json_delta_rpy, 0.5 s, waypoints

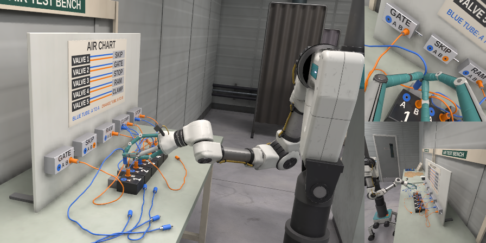R 627 -170 150, 92 -1 -40, 2 -100 7, 1, tips 0 -11 199, 2 1 200, -7 4 198. Base. Camera 183 948 607, 21 -94 -26, -97 -23 7

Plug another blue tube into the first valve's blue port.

{"arm": {"position": {"x": 0.8, "y": -4.0, "z": -27.8}, "rotation": {"roll": 2.6, "pitch": -1.7, "yaw": -0.9}, "grip": 0.00, "thumb": {"thumb_x": 0.0, "thumb_y": 6.2, "thumb_z": -2.0}, "index": {"index_x": -9.3, "index_y": -5.3, "index_z": -4.3}, "middle": {"middle_x": 4.8, "middle_y": -3.7, "middle_z": -2.2}}, "base": {"forward": 0.0, "left": -0.2, "turn_left": 0.0}}
